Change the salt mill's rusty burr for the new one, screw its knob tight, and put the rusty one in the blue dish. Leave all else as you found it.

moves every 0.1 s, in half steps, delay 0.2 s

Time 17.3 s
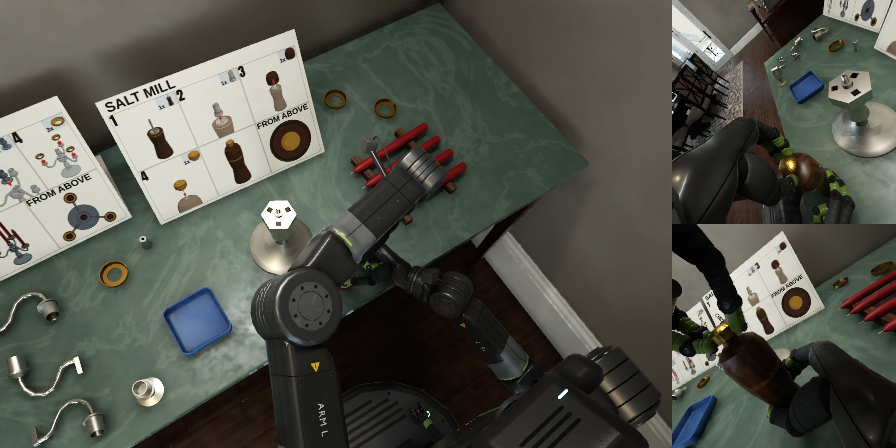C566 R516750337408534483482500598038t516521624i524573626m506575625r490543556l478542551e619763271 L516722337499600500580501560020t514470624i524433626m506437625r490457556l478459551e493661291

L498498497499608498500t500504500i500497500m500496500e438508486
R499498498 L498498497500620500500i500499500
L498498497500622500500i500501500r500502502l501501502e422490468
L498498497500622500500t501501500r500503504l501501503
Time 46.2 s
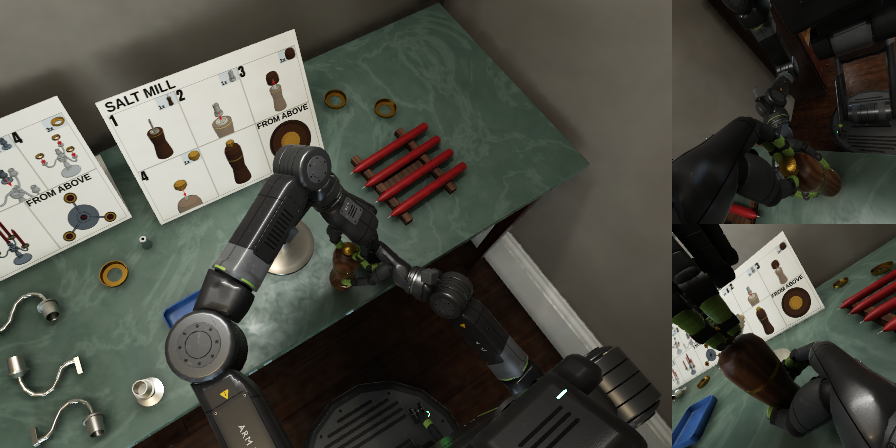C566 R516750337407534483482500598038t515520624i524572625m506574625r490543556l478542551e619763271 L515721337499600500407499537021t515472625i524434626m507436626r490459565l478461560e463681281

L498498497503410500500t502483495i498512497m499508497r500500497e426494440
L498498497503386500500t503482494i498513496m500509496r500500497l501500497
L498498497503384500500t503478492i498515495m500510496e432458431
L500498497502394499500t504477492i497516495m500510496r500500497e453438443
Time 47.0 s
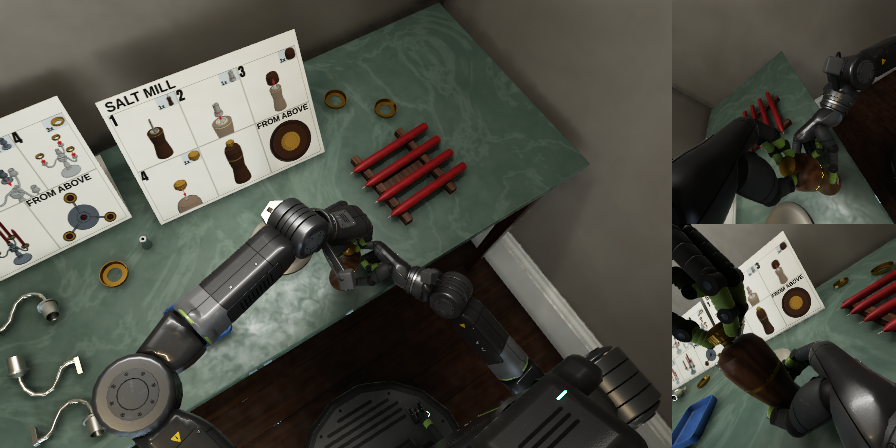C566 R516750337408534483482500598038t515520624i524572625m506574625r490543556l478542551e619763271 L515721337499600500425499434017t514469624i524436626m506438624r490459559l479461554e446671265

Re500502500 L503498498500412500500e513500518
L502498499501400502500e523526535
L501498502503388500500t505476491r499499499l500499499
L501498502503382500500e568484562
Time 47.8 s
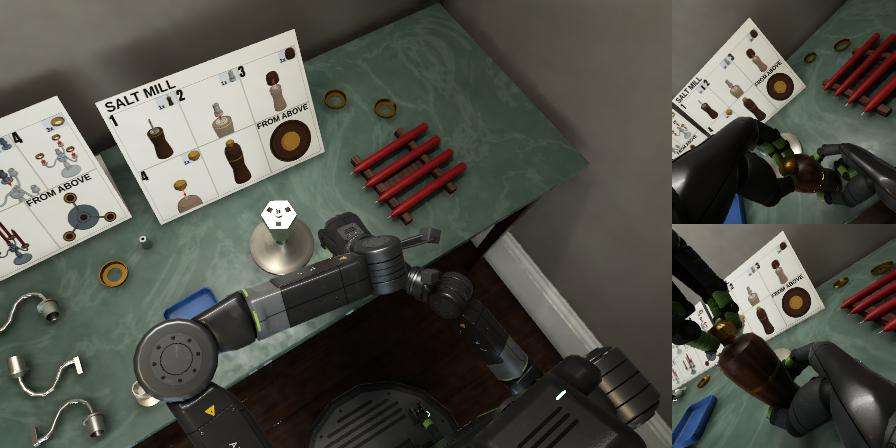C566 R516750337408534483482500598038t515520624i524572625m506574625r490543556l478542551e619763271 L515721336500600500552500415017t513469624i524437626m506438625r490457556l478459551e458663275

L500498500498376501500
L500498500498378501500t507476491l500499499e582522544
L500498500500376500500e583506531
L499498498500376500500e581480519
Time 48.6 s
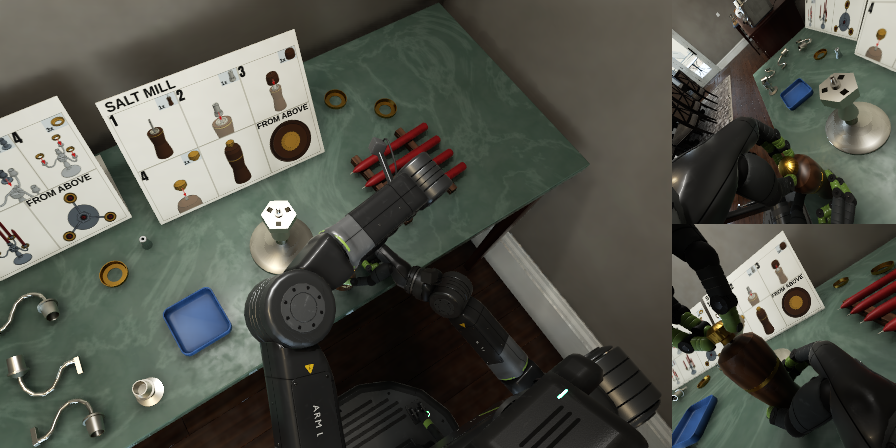C566 R516750337407534483482500598038t515520624i524573625m506574625r490543556l478542551e619763271 L515721337498600500583501556017t514469624i524437626m506438625r489457556l478458551e491660290

hold
Lt507477492
Lt503489497i499507498m500504498
L500498497t499500500i500499500m500499500
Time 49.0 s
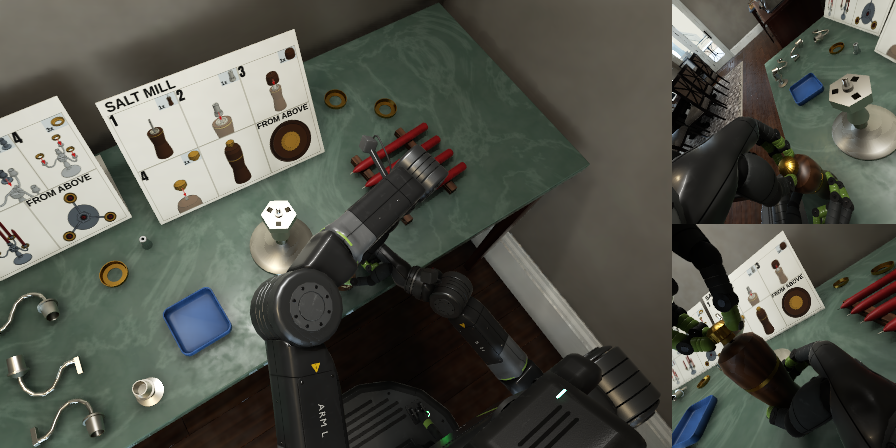C566 R516750337408534483482500598038t516520624i524573625m506574625r490543556l478542551e619763271 L515721337498600501580501561017t514469624i524436626m506438625r489457556l478458551e493660290

L499498496499502498500t500501500
L501498494t500501500i500498500m500499500
L499500496498530497500t501502500i500498500m500498500e484496495
L499500496498572497500t501503500i500497500m500497500e460504492
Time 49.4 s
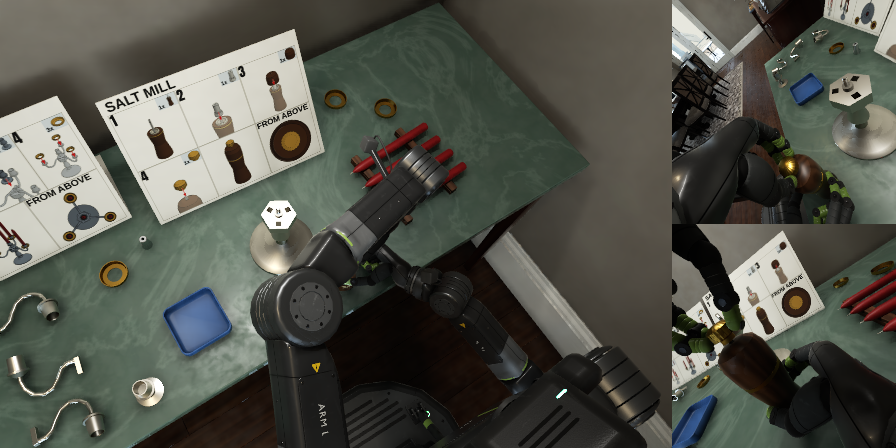C566 R516750337407534483482500598038t515520624i524572625m506574625r490543556l478542551e619763271 L516721337498600500580501560020t513471624i525435626m506436625r489457556l478458551e493660290

L498498497499604498500t501505500i499496500m500494500r500501504l500501501e438508486
L498498497500614500500t501504500m501496500l501502505
L498498497500616500500t501502500i499499499r501503504l501501504e429488471
L498498497498616501500r500501505l501501506
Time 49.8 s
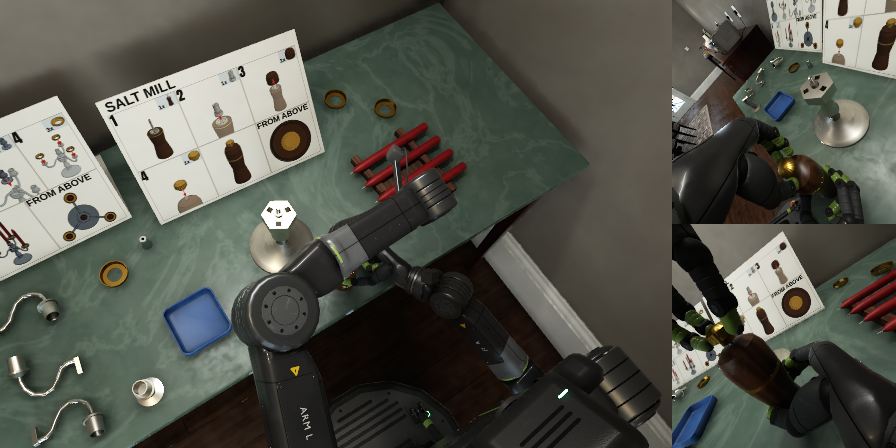C566 R516750337407534483482500598038t515520624i524572625m506574625r490543556l478542551e619763271 L516721336499600500597501524027t514474624i524432626m506433625r490458557l478459551e486661289

L498498497497616500500t500499500r500501505
L498498497497616500500r500500504l500501504e409506450
L498498497499616498500l500500502
L497500500499614498500r500500501
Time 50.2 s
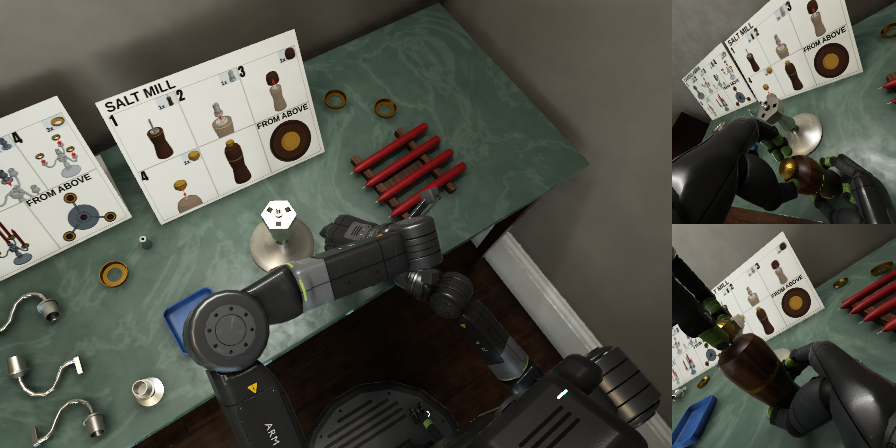C566 R516750337407534483482500598038t515520624i524572625m506574625r490543556l478542551e619763271 L515721336499600500580501439031t515476624i523431625m507430625r490460564l479461558e472658282

L497498500499614498500r500500501e415524436
L497498500499612498500
L497500500499606498500e441526447
L497500502499598498500
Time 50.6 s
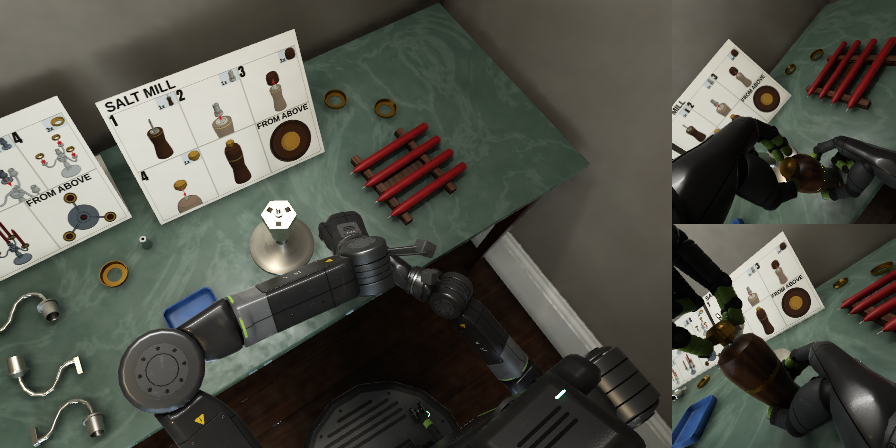C566 R516750337407534483482500598038t515520624i524572625m506574625r490543556l478542551e619763271 L515721336498600500513500401030t515476624i523431625m507430625r490460566l478461559e454662271

L498500501499590498500
L500500503498588497500
L500498503498590497500
L500498503499592498500e511584524
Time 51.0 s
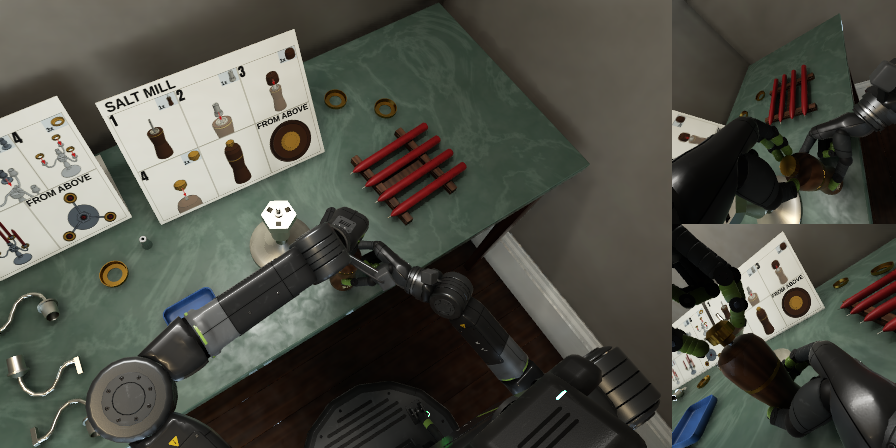C566 R516750337407534483482500598038t515520624i524572625m506574625r490543556l478542551e619763271 L515721336498600500449499414030t515476624i523431625m507430625r490460566l478461559e445667263

L501498502500600500500e528592541
L502500499499608498500
L503498500499614498500
L503498500500604500500e568498562
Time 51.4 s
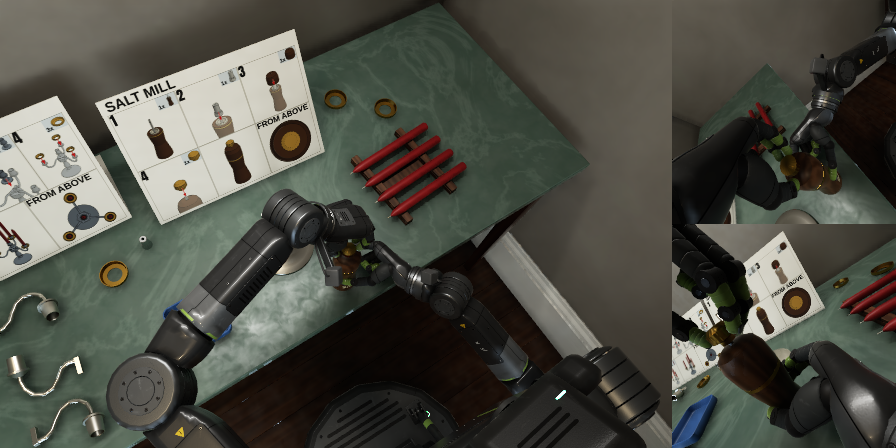C566 R516750337407534483482500598038t515520624i524572625m506574625r490543556l478542551e619763271 L515721337499600500408499462030t515476624i523431625m507430625r490460566l478461559e447682267

L503498500500564500500
hold
L498500497498504501500
hold
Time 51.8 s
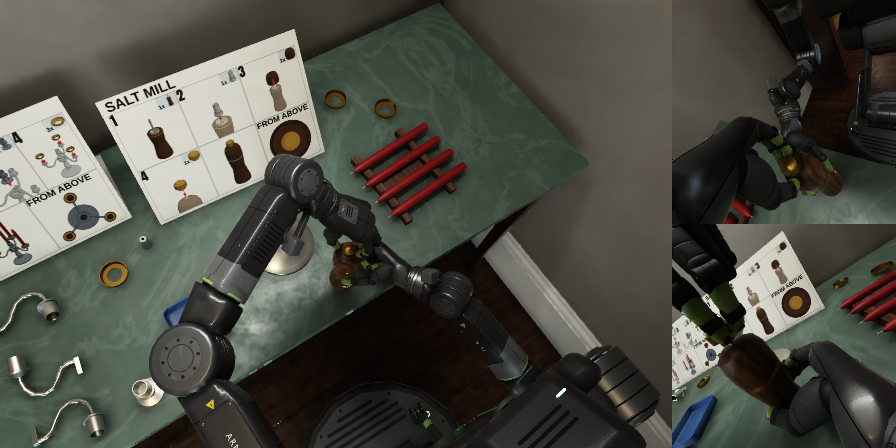C566 R516750337407534483482500598038t515520624i524572625m506574625r490543556l478542551e619763271 L515721337500600500402500518030t515476624i523431625m507430625r490460566l478461559e458685278

hold
L502498499503498500500m500501500
Lt500496500i500504500m500504500
hold
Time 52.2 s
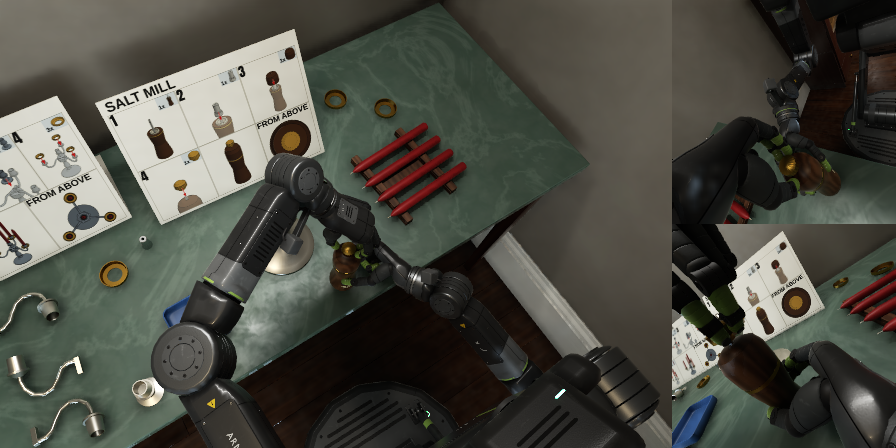C566 R516750337407534483482500598038t515520624i524572625m506574625r490543556l478542551e619763271 L515721337499600499402500518030t515476624i523431625m507430625r490460566l478461559e458685278

L500498497500498500500t500496500i500504500m500504500
L500498497500496500500t500496500i500499500m500504500
Rt503535488i498481494m500483494 L499498498500490500500t500499500m500504500
L499498498500454500500t501496499i500503499m500501499
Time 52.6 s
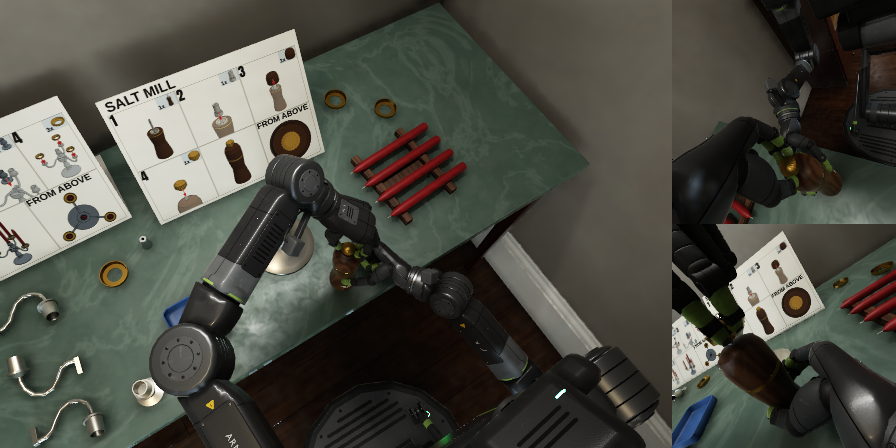C566 R516750337407534483482500598038t515520624i524572625m506574625r490543556l478542551e619763271 L515721337499600500401499517023t515472624i524433625m507435625r490460566l478461559e458685278

L499498496500416500500t501487496i499508498m499505497r500500497l501500498e441488447
Rt503534489i498481495 L498498494502396499500t502482494i499511498m499507497
L501496494502394499500t503480493i499510497m499508497r500500497l501500497e447454442
L502496496502400499500t504479493i498512497m500508497r500500497
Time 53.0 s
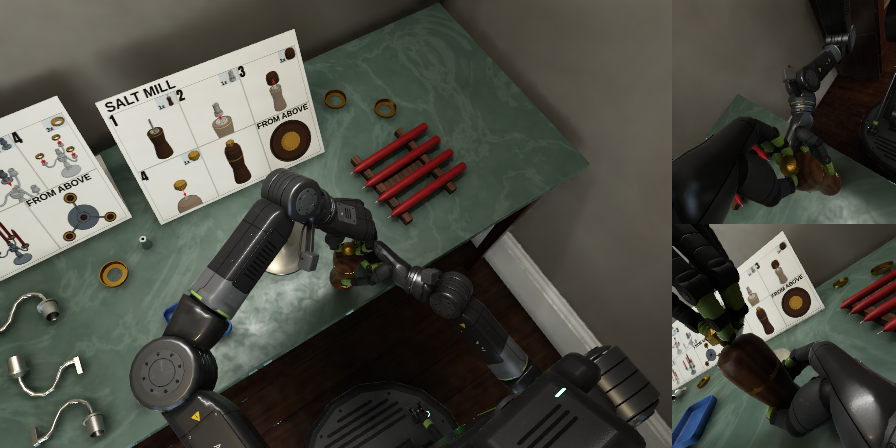C566 R516750337407534483482500598038t515520624i524572625m506573625r490543556l478542551e619763271 L515721337499600500402499480018t514469624i524434625m506437624r490460565l479461558e452684273

L502496496502406499500m500508497r500500497l501500498
L500498497503408500500t505478492i498513496m500509496r500500497l500500498
L503498498503408500500r500500497l500500498e503472500
L503498498502404499500l500500498
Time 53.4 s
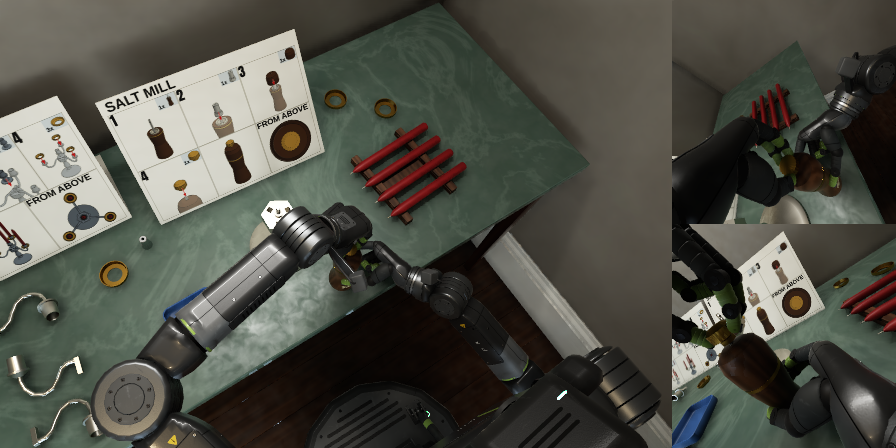C566 R516750337407534483482500598038t515520624i524572625m506573625r490543556l478542551e619762271 L515721337499600500430499429016t513468623i524435625m506438624r490460562l479461556e444675264

L503498500502398499500m500509497r500499497l500499498
L503498500500390500500
L503498500500384500500
L503498500500382500500t506478492r500499499l500499499e583476568
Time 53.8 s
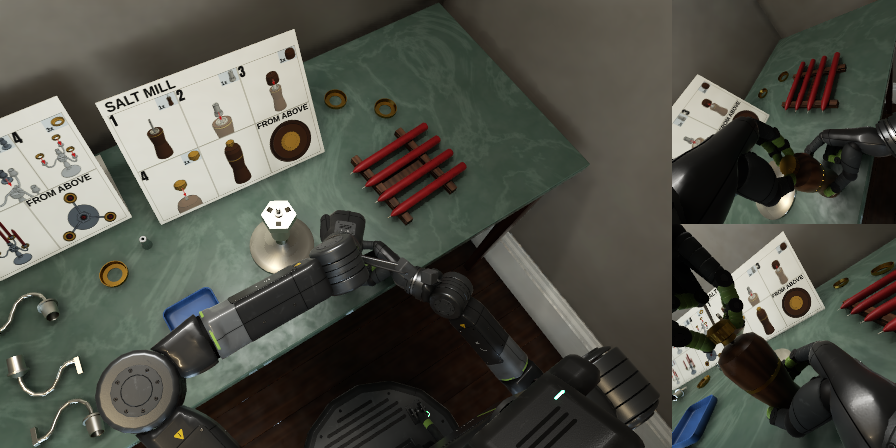C566 R516750337407534483482500598038t515520624i524572625m506574625r490543556l478542551e619763271 L515721336500600501496501400016t513468623i524435625m506439624r490460558l479460553e447670266

L501498502501382502500
L501498502500382503500e599476564
L502500499498384501500r499499499l500499499e604458550
L500498500500382500500e598466542
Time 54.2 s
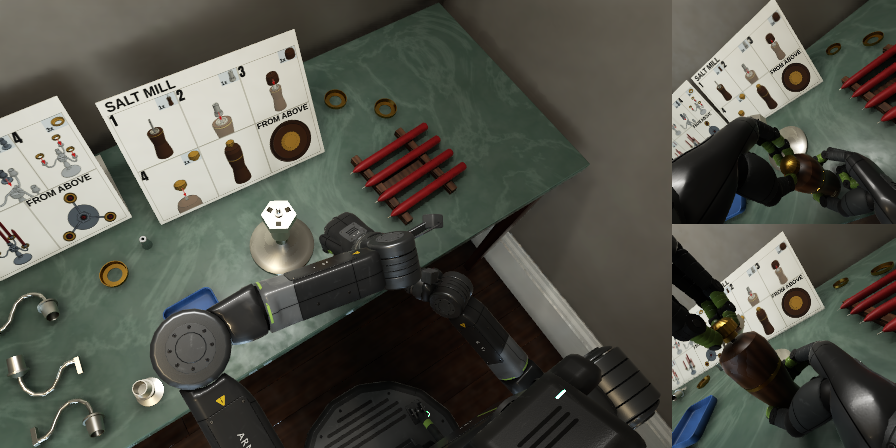C566 R516750337407534483482500598038t516520624i524572625m506574625r490543556l478542551e619763271 L516721337500600501568501427016t515468624i524435625m506439624r490459557l478459552e461666278

L500498500500382500500
L500498500499382498500e577514533
L499500498497382500500e577496523
Rt500534489i498480494 L499498498500384500500e576478516
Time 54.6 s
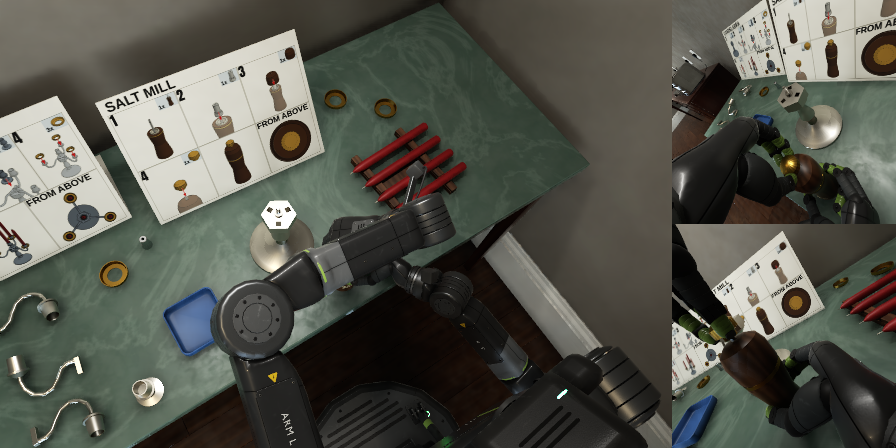C566 R516750337407534483482500598038t517520624i524573625m506573625r490543556l478542551e619763271 L516721337500600502600500497016t515468624i524435625m506439624r490458556l478458551e479662287

L500496497500414500500e554484510
L502492499499456498500
L499490498
L499488498e502492496
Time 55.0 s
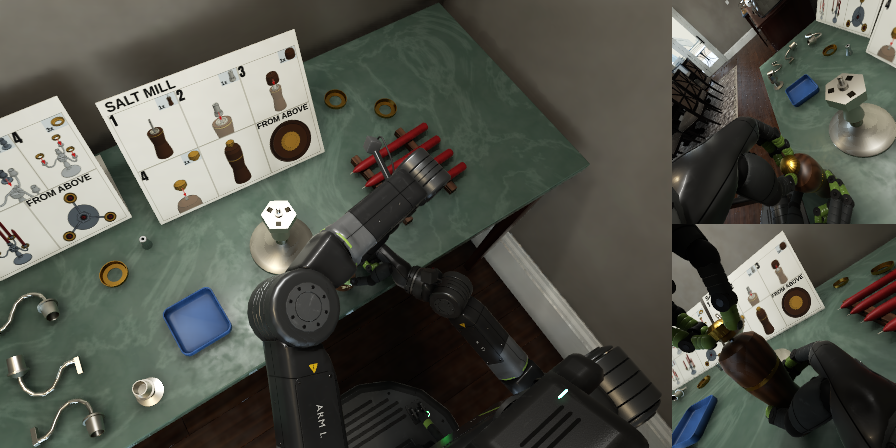C566 R516750337407534483482500598038t517520624i523573625m506573625r490543556l478542551e619763271 L516721337498600501581501559016t515468624i524435625m506439624r490458556l478458551e492660290

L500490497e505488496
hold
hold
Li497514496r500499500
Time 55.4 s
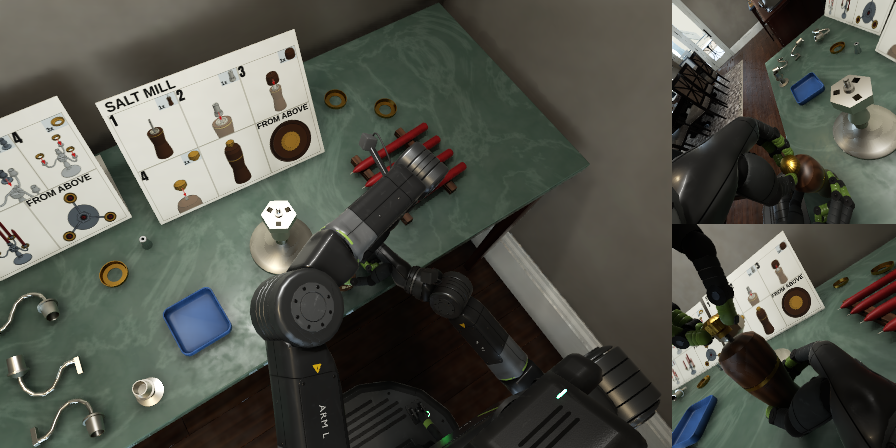C566 R516750337407534483482500598038t517520624i523572625m506573625r490543556l478542551e619763271 L516720337499600501579500561016t515468624i524435625m506439624r490458556l478458551e493659290

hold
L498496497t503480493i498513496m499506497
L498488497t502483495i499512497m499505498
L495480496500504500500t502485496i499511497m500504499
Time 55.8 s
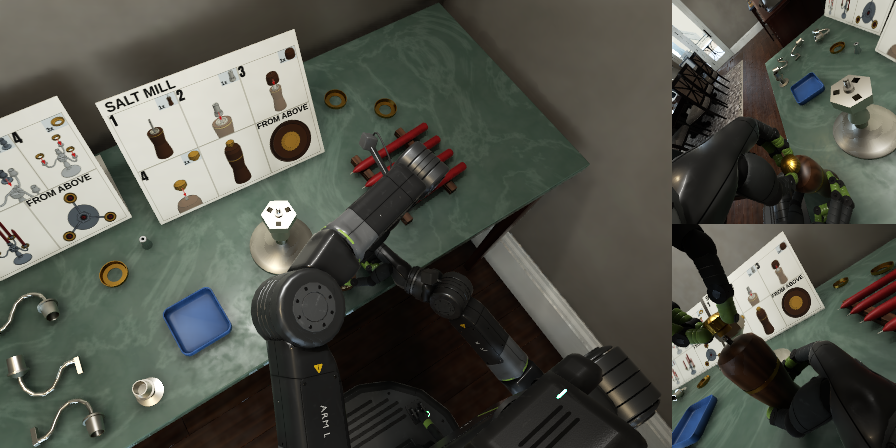C566 R516750337407534483482500598038t515520624i523572625m506573625r490543556l478542551e619763271 L516719337499600500579500561016t516468624i523434625m506440624r490457556l478458551e494658290

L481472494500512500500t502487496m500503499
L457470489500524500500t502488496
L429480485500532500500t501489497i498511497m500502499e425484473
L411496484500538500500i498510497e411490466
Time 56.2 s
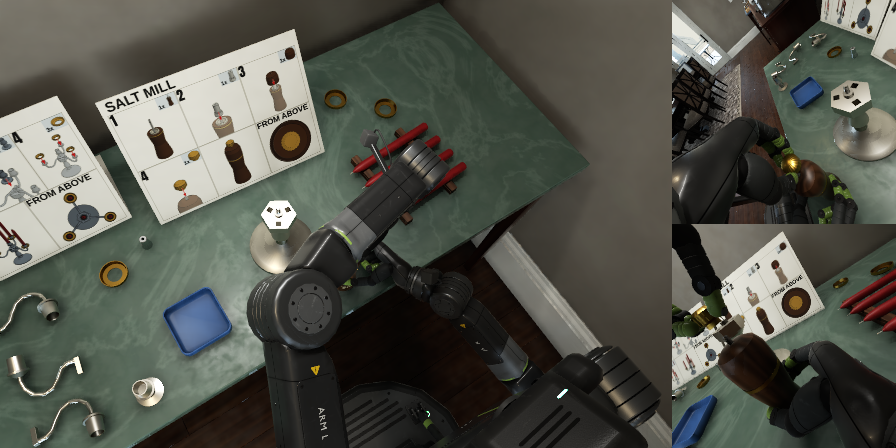C566 R516750337407534483482500598038t515520624i523572625m506573625r490543556l478542551e619763271 L514716337499600500582500557016t516468624i524434626m506440624r490457556l478458551e493656289

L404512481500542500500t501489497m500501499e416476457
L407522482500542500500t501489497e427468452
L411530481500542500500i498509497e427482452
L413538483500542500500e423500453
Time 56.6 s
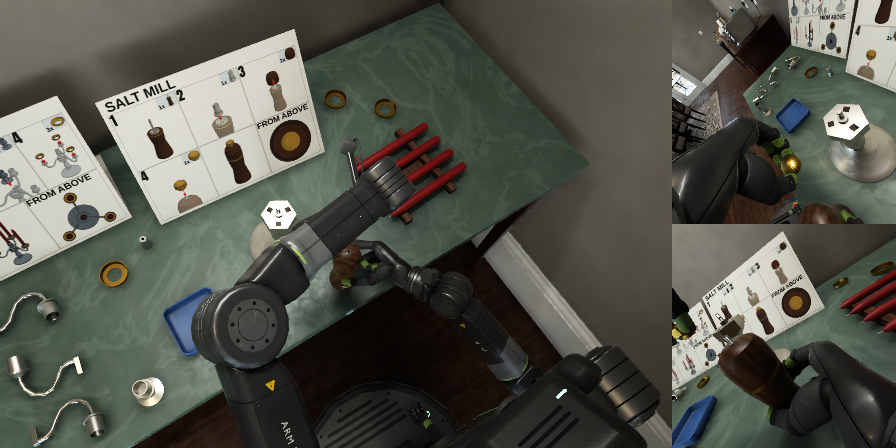C566 R516750337407534483482500598038t515520624i523572625m506573625r490543556l478542551e619763271 L497716334500600501594500533016t516469624i524435626m506440624r490457556l478458551e477652283

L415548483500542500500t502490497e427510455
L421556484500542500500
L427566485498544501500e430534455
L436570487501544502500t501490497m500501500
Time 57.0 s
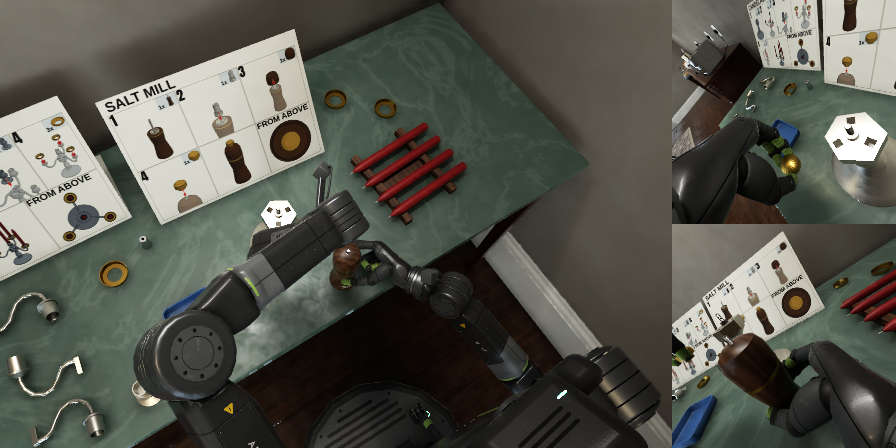C566 R516750337407534483482500598038t515520624i523572625m506573625r490543556l478542551e619763271 L482723331500600501600500508017t515468624i524434625m506439624r490457556l478458551e462651273

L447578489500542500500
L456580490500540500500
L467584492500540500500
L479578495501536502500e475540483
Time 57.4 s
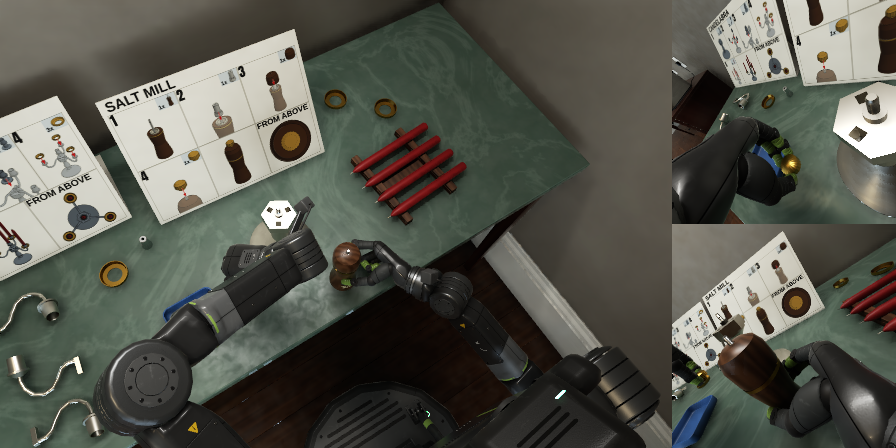C566 R516750337408534483482500598038t515520624i523572625m506573625r490543556l478542551e619763271 L468739329500600500597500475017t515469624i523434625m506439624r490457556l478458551e450658265

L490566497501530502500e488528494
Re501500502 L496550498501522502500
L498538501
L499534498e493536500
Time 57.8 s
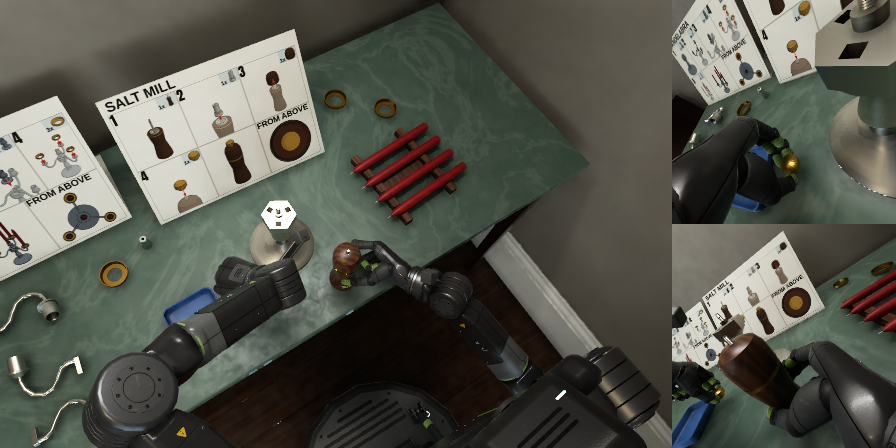C566 R516750337408534483482500598038t515520624i523572625m506573625r490543556l478542551e619763271 L464753328499600500589501455017t515469624i523435625m506439624r490457556l478458551e445666262

L500522500502500499500e493530498
L500516497e490530493
Rt502535489m500484495
hold
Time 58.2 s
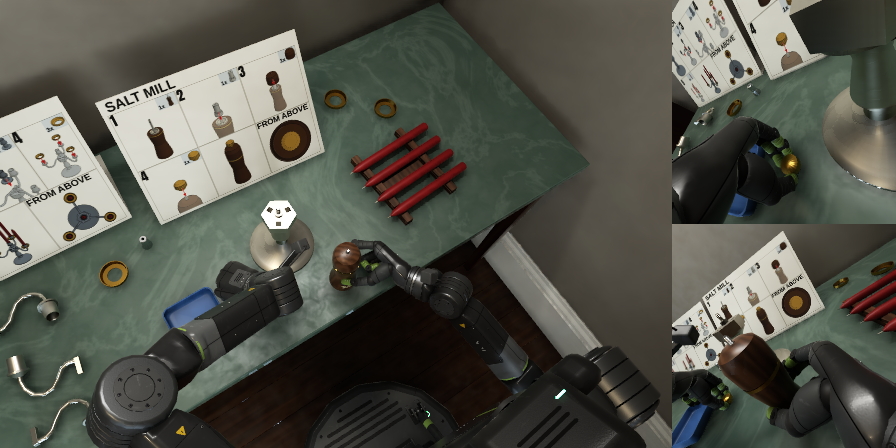C566 R516750337408534483482500598038t515520624i523572625m506573625r490543556l478542551e619763271 L463760328499600500587501450017t515469624i523435625m506439624r490457556l478458551e443672262

L501496502
hold
Lt501491498i499508498m501501500
Lt500496499i499504499
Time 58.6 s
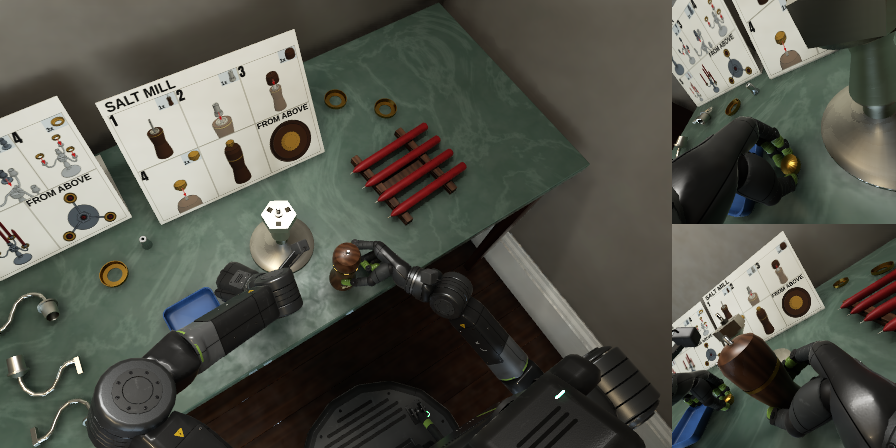C566 R516750336408534483482500598038t515520624i524572625m507573625r490543556l478542551e619763271 L463761328500600501587501451017t515469624i523435625m506439624r490457556l478458551e443674262

L502498499500498500500t500501500i500499500m499500500
Lt500501500m499499500
L502498499500498500500t500501500i500498500m499498500
L500492500t500502500i500498500m500497500
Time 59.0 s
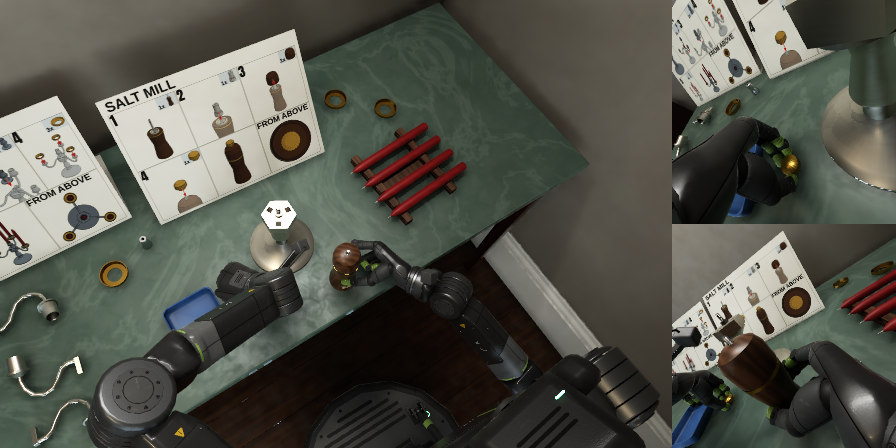C566 R516750336408534483482500598038t515520624i524572625m507573625r490543556l478542551e619763271 L463761328500600501587501451019t515470624i524433625m506439624r490457556l478458551e443674262

L500484500t500504500i500496500m500496500
L500472500t500510500i500491500m501489500r500501502l501502503
L500464497t500515500i500486500m501484501r500502506l501503504
L502450496503500498500t500518500i500483500m501481501r500501504l500501504
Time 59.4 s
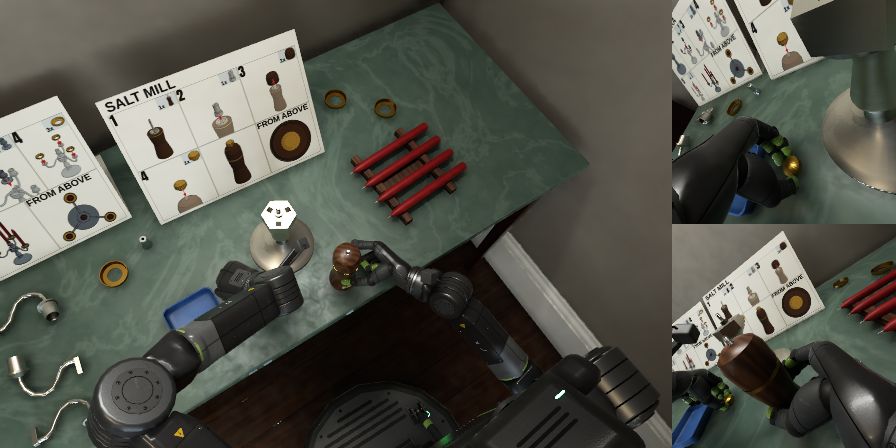C566 R516750337407534483482500598038t515520624i524572625m507573625r490543556l478542551e619763271 L463760328500600501587501452024t515472624i524431625m505436624r490457556l478458551e443673262

L505438496511500494500t500516500i500486500m500483501r500501503l500501502e486468471
L515420497517500490500i500493500r500500502l500500502e483460463
L528406494521500487500m500495500e484458457
L547402493525500487500r500500502e491456464
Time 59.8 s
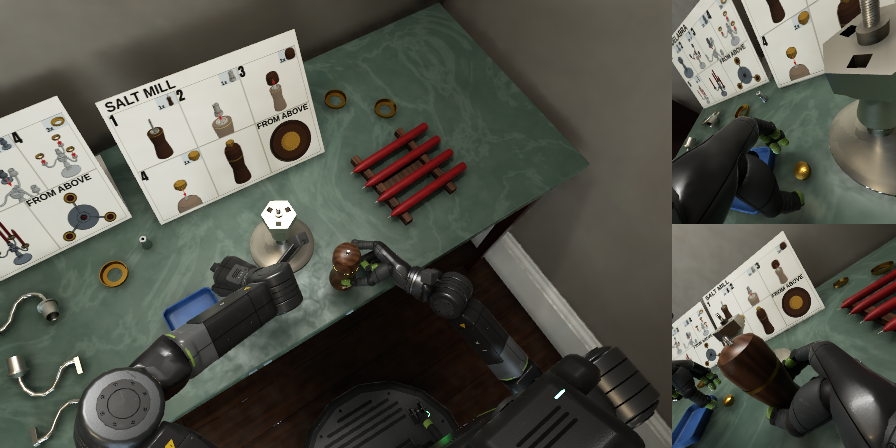C566 R516750337407534483482500598038t515520624i524572625m507573625r490543556l478542551e619763271 L464751328501600504587501452061t514491624i524413626m506416626r490459561l478460555e441669258

L564408493525502487500r500500502l501500502
Rt504535488 L577422493524502485500r500500502
L588430495524502485500r500500502
L596444496525500487500r500500502l500500502
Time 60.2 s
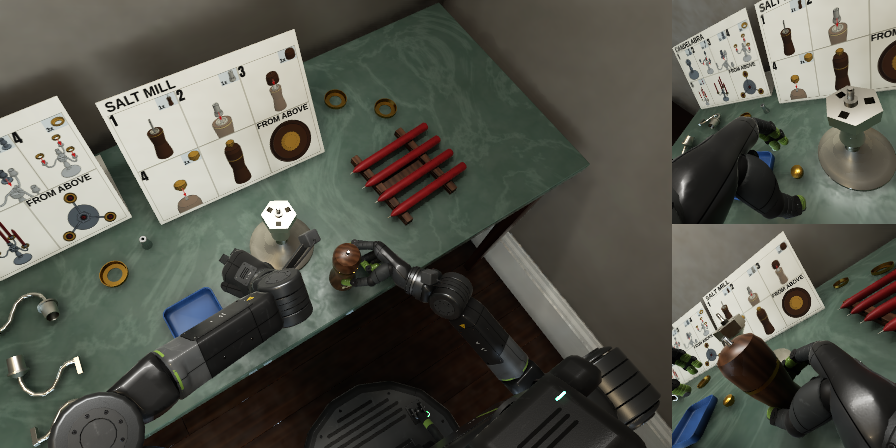C566 R516750336407534483482500598038t515520624i524572625m507573625r490543556l478542551e619763271 L474731327511597521587501451070t514496624i524411626m506411626r490459564l478460557e439660251

L605456497525500487500e527484537
L607474500524502485500r500501501e537492550
L607486503524502485500e540502558
L592504507522502486500e538518559
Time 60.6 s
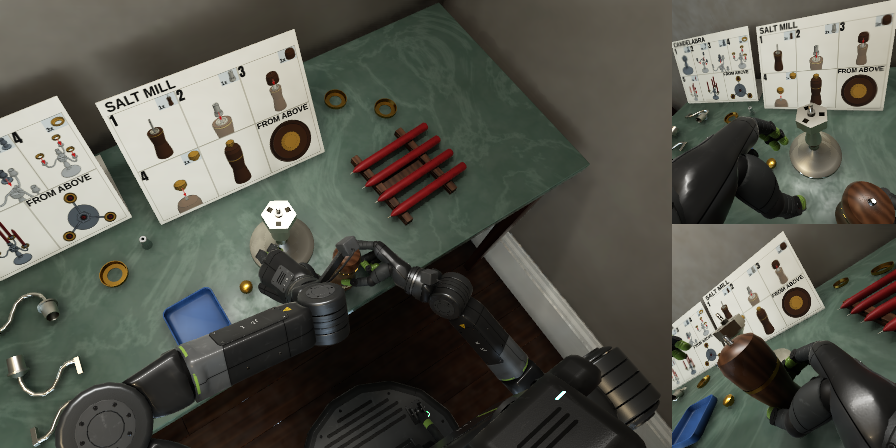C566 R516750336407534483482500598038t515520624i524572625m507573625r490543556l478542551e619763271 L494720327520591537587501451070t515496624i524411626m506411626r490459566l478461559e442657254

L569516513517500490500
L546528518511500494500e520544545
L525536521505500496500e511554532
L514538522e508554524
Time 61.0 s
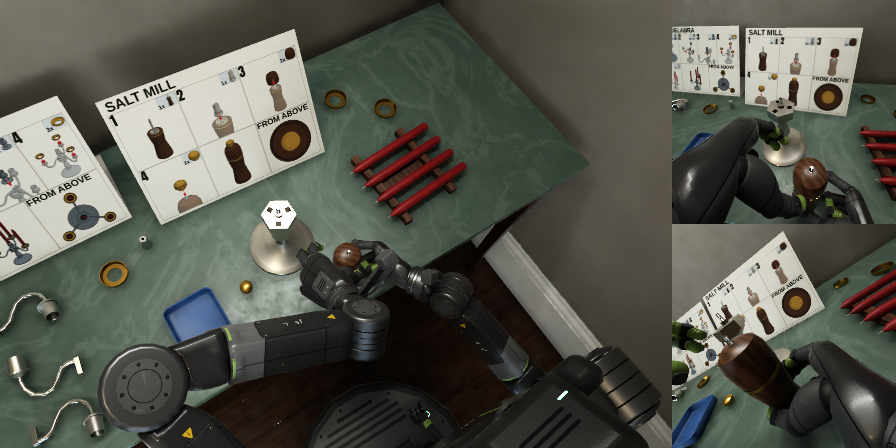C566 R516750336407534483482500598038t515520624i524572625m507573625r490543556l478542551e619762271 L510721329527583548587500450070t515496624i524411626m506411626r490460566l478460560e449659265

L512538523e508550521
L513532521e509550518
L509524516e507542512
L504514509e502528506
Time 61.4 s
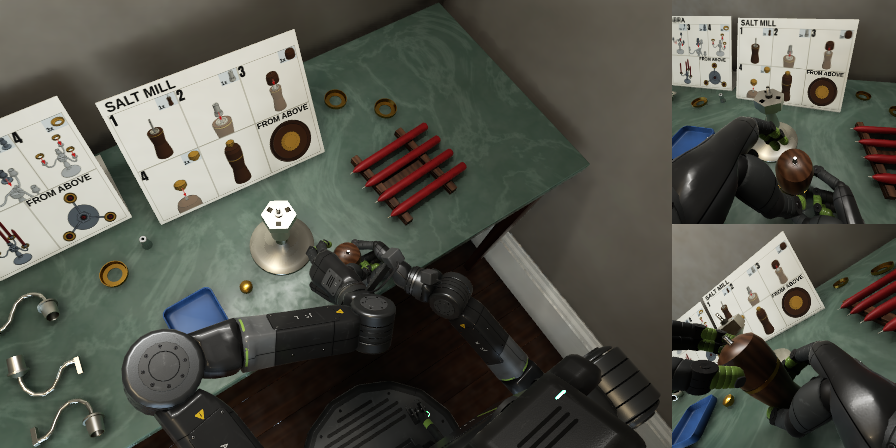C566 R516750337408534483482500598038t515520624i524572625m507573625r490543556l478542551e619763271 L514729334528582550587500451070t515496624i524411626m506411626r490460566l478460560e452669271

hold
hold
hold
Lt500496500i500503500m500504500
